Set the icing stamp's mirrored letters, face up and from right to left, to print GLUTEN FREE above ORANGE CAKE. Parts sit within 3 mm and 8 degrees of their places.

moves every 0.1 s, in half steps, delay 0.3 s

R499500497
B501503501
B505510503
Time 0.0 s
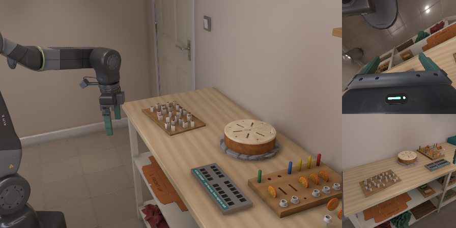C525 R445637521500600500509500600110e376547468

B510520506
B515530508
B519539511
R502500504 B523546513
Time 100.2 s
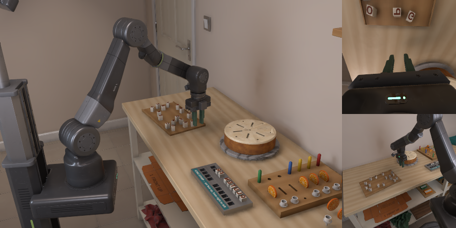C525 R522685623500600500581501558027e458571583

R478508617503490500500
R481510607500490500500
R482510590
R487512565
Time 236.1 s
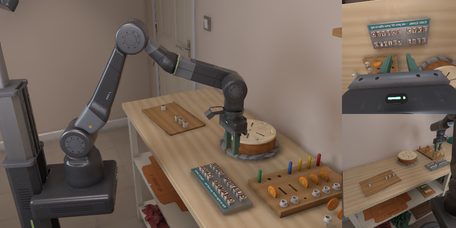C525 R546663517500600500465500594040e466563536

hold
hold
hold
hold
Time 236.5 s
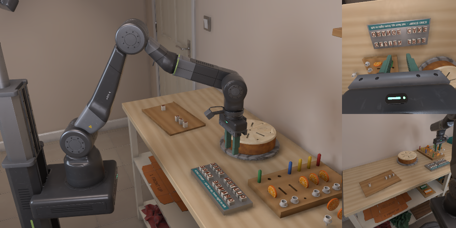C525 R546663517500600500465500594040e466563536

hold
hold
hold
hold
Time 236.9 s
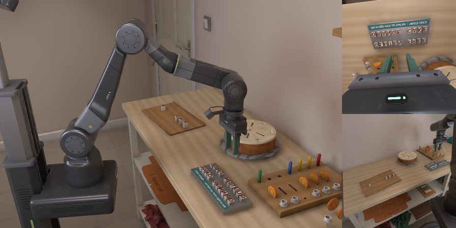C525 R546663517500600500465500594040e466563536

done
